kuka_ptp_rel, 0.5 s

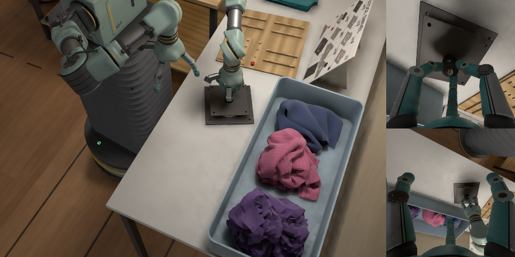R joints 116 38 -85 102 -114 133 110, 444 -183 1116, 0 0 -100, 0 100 0, 142, tips 0 -82 147, 71 41 147, -71 41 147. L joints 100 9 -114 76 -99 84 -150, 555 22 862, 0 0 -100, -99 14 0, 25, tips 0 19 146, 14 -15 145, -21 -5 146. Torso joints 312. Base. Camera 987 -871 2110, -31 46 -83, 84 54 -2

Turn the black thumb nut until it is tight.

R: PTP_REL {A1 -0.02, A2 0.03, A3 -0.03, A4 -0.04, A5 -0.01, A6 -0.02, A7 -0.06}
L: PTP_REL {A1 0.06, A2 -0.12, A3 -0.32, A4 0.07, A5 0.12, A6 -0.44, A7 -7.38}
L: GRIP(10.3)
L: SET_index({index_x 2.3, index_y 3.7, index_z -0.8})
L: SET_middle({middle_x 1.6, middle_y -4.3, middle_z 0.9})
